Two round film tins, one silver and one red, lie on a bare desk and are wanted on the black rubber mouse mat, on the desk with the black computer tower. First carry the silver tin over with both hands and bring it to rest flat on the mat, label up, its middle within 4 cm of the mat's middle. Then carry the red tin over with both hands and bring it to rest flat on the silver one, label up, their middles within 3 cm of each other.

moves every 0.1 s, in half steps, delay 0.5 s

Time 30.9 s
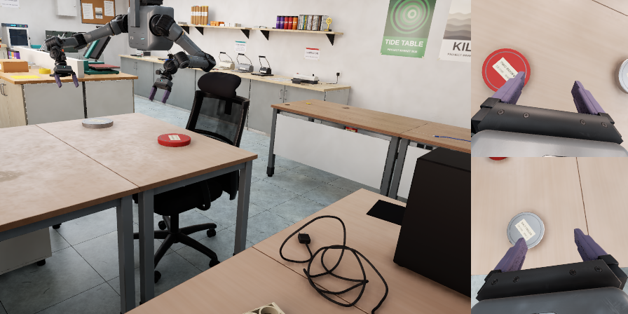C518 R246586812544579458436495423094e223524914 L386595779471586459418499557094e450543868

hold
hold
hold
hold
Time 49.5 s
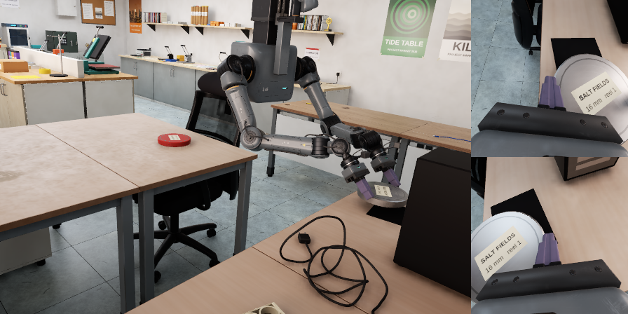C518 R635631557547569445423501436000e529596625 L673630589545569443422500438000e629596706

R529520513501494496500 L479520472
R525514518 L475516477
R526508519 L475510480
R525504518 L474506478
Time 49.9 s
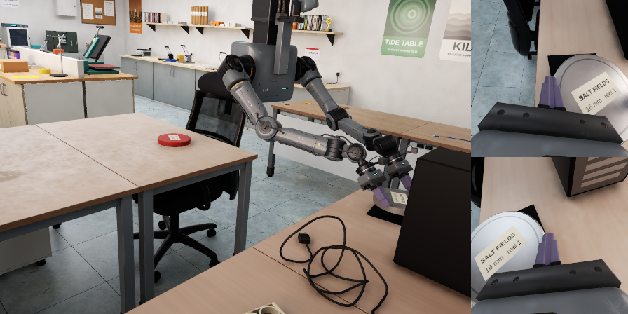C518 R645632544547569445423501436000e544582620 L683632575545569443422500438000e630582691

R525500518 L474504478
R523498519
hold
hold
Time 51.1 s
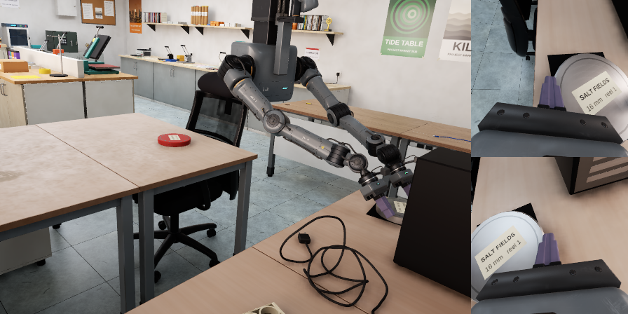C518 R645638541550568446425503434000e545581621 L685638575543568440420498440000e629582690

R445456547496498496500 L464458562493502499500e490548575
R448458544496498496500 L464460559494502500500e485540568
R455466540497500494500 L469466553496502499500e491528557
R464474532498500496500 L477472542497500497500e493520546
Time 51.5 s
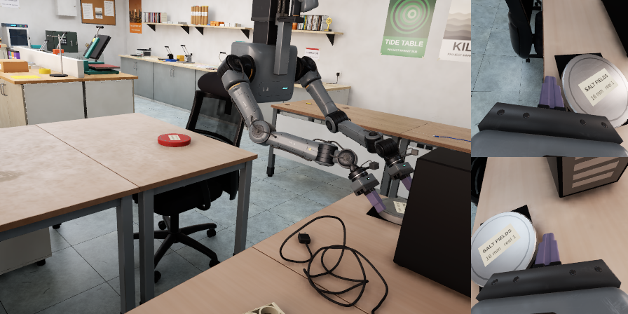C518 R634632545553565445426504433000e528595622 L684632586543565437419497441000e632595707

R481484518 L488484522499500499500
R494494503 L496494504
hold
hold
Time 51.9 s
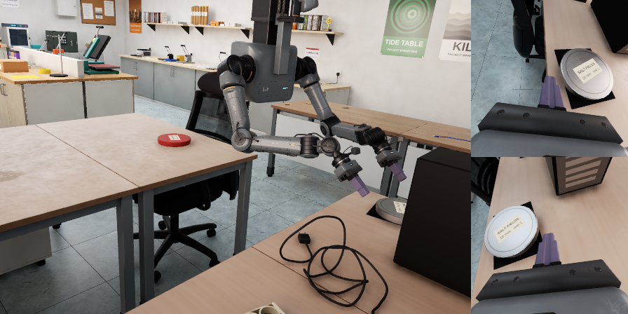C518 R622623555556561444427505432000e512604626 L676623600543561434418495443000e630604723

hold
R500494500e502494504 L500494500e501492501
R500480500e502482504 L500480500e501480501
R500468500e500468503 L500468500e499468501
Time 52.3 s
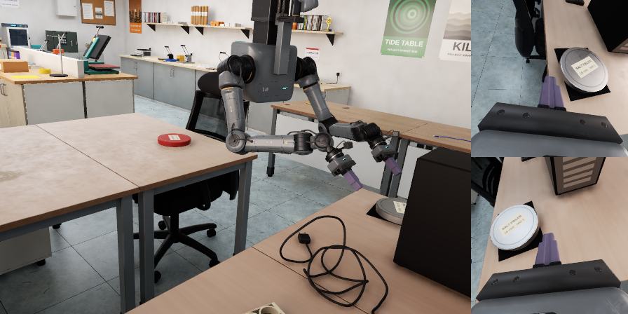C518 R620621557556561444427505432000e509605627 L675621603543561433418495443000e629605726

R500458500e500460500 L500458500e500460500
R500448500e501458499 L500448500e501458499
R500452500e501460499 L501452499e501460499
R500460500e500460500 L500460500e500462500
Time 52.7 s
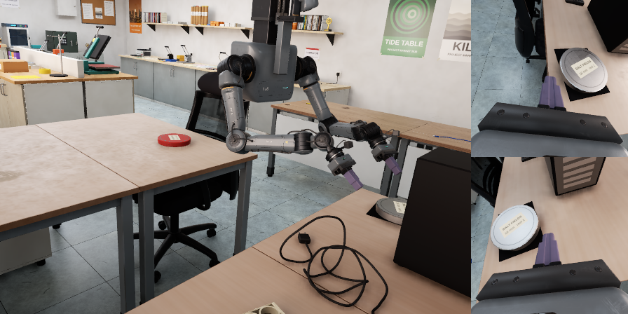C518 R620619557556561444427505432000e510603628 L675618603543561433418495443000e630603726

R500462500e500460500 L499462501e499462501
R500460500e500460500 L500462500e500460500
R500460500e500460500 L501460499e500460500
R500462500e500460500 L500460500e500460500
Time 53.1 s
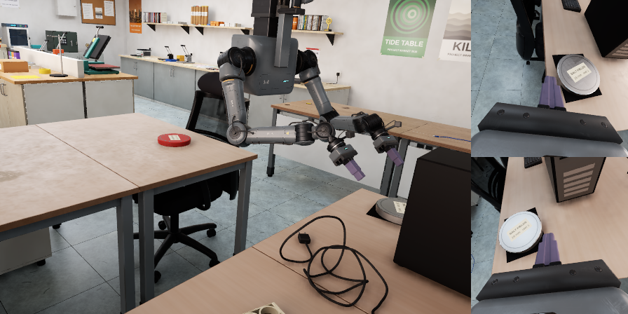C518 R620608557556561444427505432000e510594628 L675608603543561433418495443000e630594725

R500462500e500460500 L500460500e500460500
R500460500e500460500 L500462500e500460500
R500460500e500460500 L500460500e500460500
R500462500e500460500 L500462500e499460501
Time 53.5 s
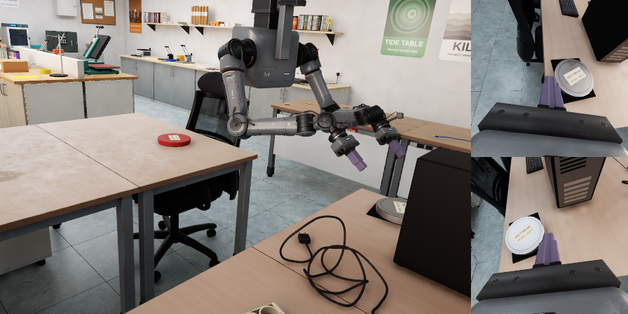C518 R620599557556561444427505432000e510585628 L675599603543561433418495443000e630585725

R500468500e499460501 L500468500e499460501
R500478500e499466501 L500478500e499466504
R500490500e499482501 L500490500e500482503
hold
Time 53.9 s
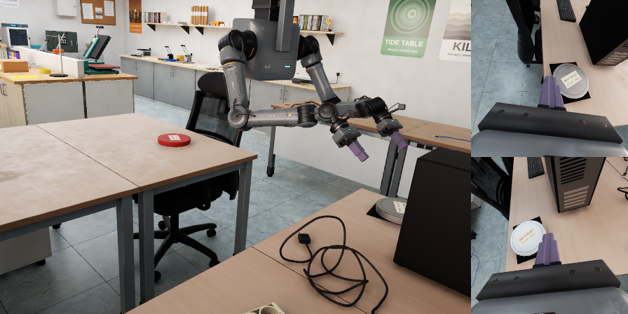C518 R620590557556561444427505432000e510576628 L675590603543561433418495443000e630577725

hold
hold
hold
hold
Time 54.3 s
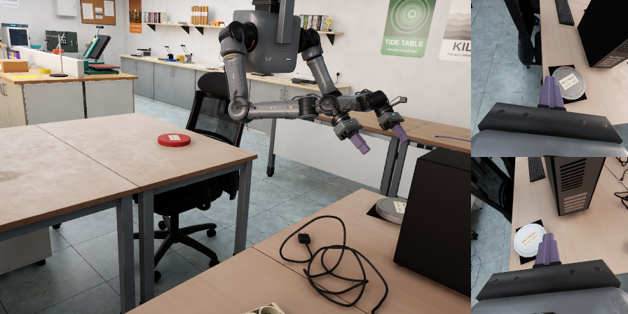C518 R620586557556561444427505432000e510569628 L675585603543561433418495443000e629570726

Le524488509
L499498499e553474516
Le563464518
Le561460513
Le558456511
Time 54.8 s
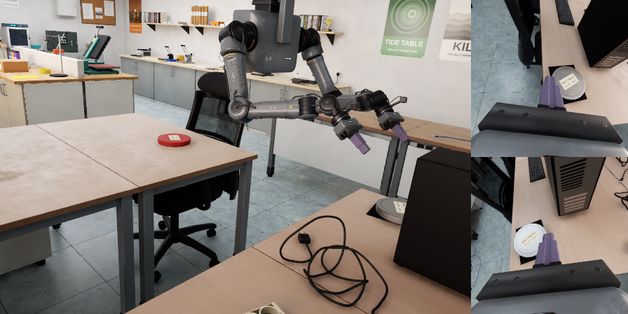C518 R620586557556561444427505432000e510570628 L675585603543561433418495443000e630570726

Le557452506
Le554448504
Le550446500
Le547444497
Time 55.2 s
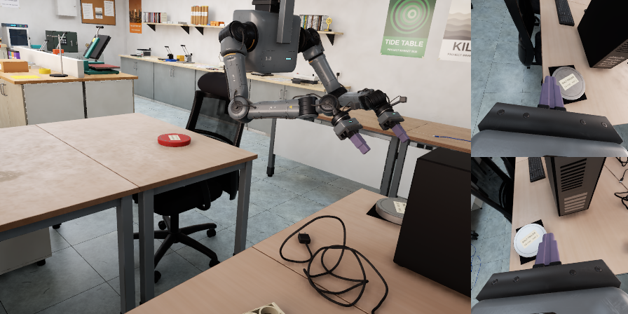C518 R620585557556561444427505432000e510570628 L675585603544560433418495442000e642562729

Le544442494
L500500500e538440492
Le534438487
Le531438488
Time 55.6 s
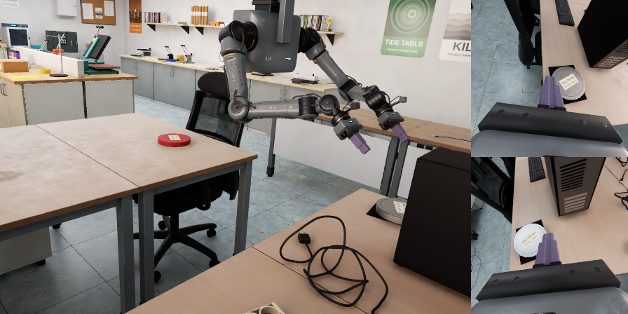C518 R620585557556561444427505432000e510570628 L675585603543560433418495443000e654551729

Le526438483
Le523434481
Le518436478
Le513438477
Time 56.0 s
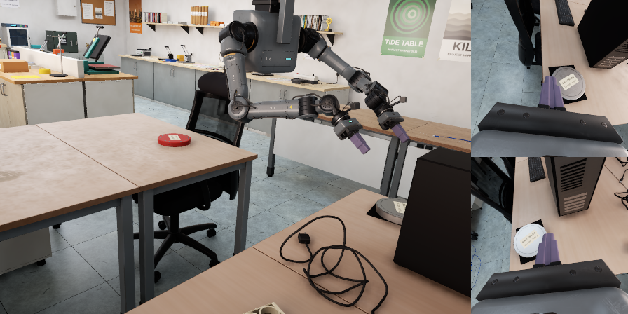C518 R620585557556561444427505432000e510569628 L675585603543560433418495443000e663538727

Le509436473
Le505454480
L500500500
hold
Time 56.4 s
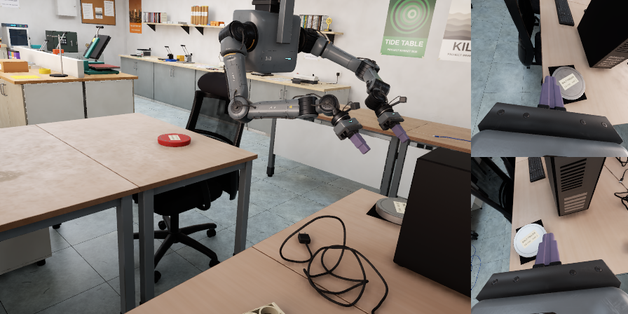C518 R620585557556561444427505432000e510569628 L675585603543560433418495443000e668524723

hold
hold
Re491494486
Re479480461
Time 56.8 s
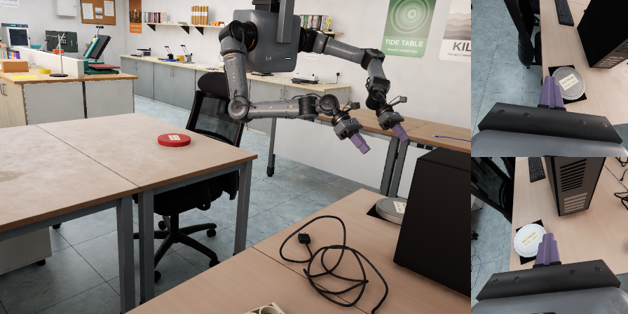C518 R620585557556561444427505432000e510569628 L675585603543560433418495443000e669514719

Re473468444
Re474460443
Re478456444
Re482454445
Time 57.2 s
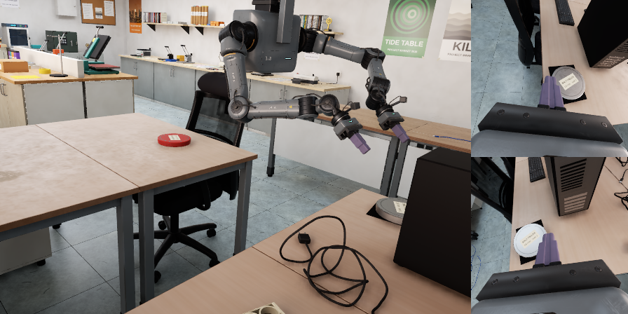C518 R620585557556561444427505432000e509569627 L675585603543561433418495443000e669515719

Re485452448
Re490446449
Re494444454
Re498444458
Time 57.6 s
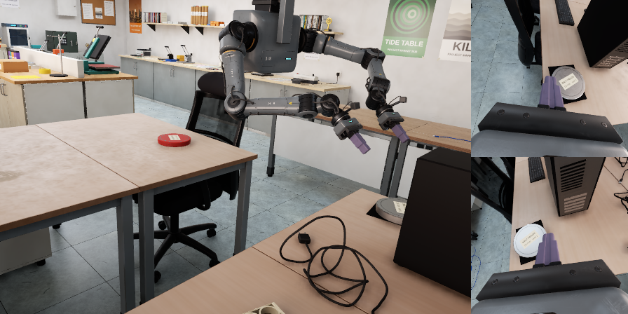C518 R620585557556560443427505432000e503560614 L675585603543561433418495443000e669515719

Re501442460
Re504440463
Re507438466
Re512438470
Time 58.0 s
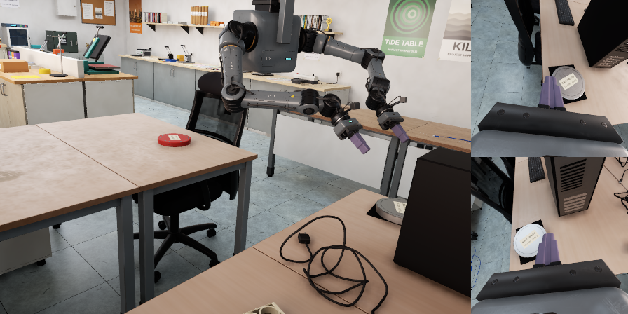C518 R620585557556560443427505432000e501549603 L675585603543561433418495443000e669515719

Re513438474
Re518438478
Re521438481
Re523436484
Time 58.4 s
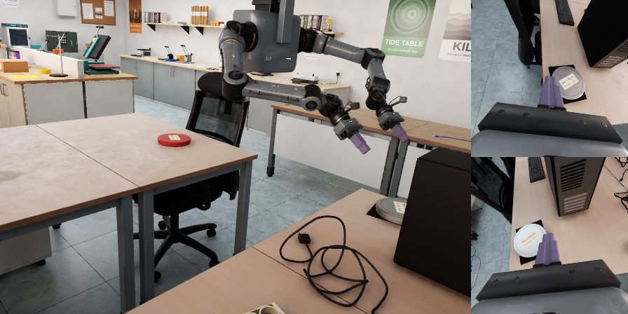C518 R620585557556560444427505432000e502536595 L675585603543561433418495443000e669515719

R500500500e524444489
R500498500e513468495
hold
hold
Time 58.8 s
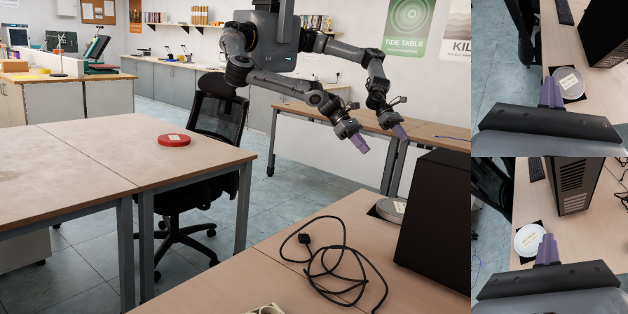C518 R620585557556560444427505432000e505522590 L675585603543561433418495443000e669515719

hold
R500500500
B499500498
B496499493
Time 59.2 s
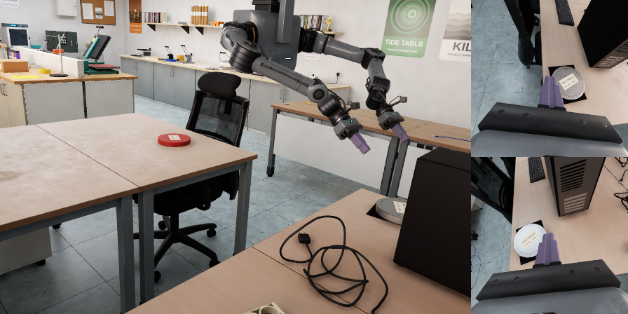C518 R620585557556560444427505432000e508514588 L675585603543561433418495443000e669515719

B492497487
B487495479
B483494472
B479495465
B474495459
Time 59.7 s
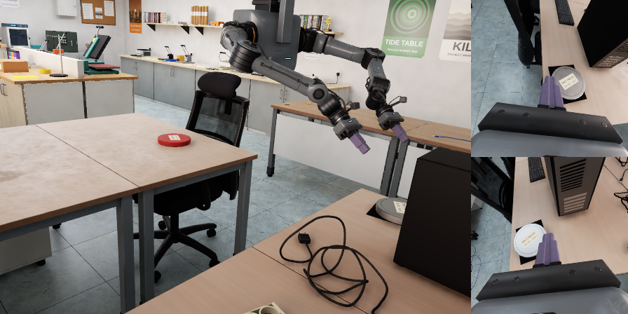C518 R619585557556561444426505432000e506514589 L674585602543561433418495443000e668515718

B470494453
B467492447
B465490442
B462489437
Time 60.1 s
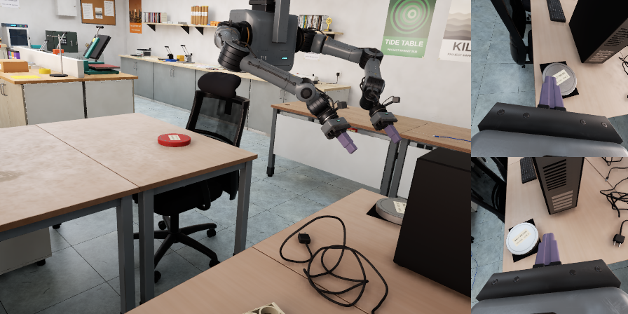C518 R602585555552561440422505438000e490514596 L660585596538561430414495449000e662515711

B459488432
B457488428
B455487425
B453487423
